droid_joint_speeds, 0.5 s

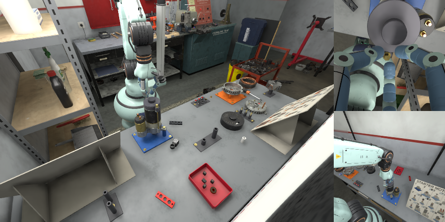R joints 13 -18 130 1 63 93, 259 -57 275, 0 0 -100, -27 -96 0, 19, tips 0 -17 146, 15 9 147, -15 9 146. Torso joints 308. Base. Camera 802 -302 658, -64 41 -65, 55 84 -1

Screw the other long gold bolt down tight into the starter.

[-0.04, 0.11, -0.10, -0.01, -0.01, -2.13, 0.87, 0.000, 0.000, 0.000, 0.000, 0.000, 0.000, 0.000, 0.000, 0.000, 0.000, 0.000, 0.000, 0.000]
